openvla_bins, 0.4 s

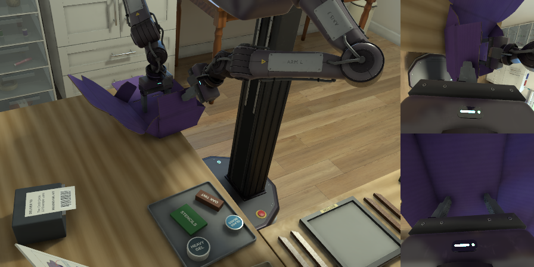R -158 -101 1395, -7 77 63, -82 31 -48, 79. L -44 -117 1240, -57 36 74, -37 -91 16, 0. Base. Camera 1623, 7 -78 -63

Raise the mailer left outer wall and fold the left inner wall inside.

128 128 128 128 128 128 185 131 130 126 127 130 127 1 128 128 128
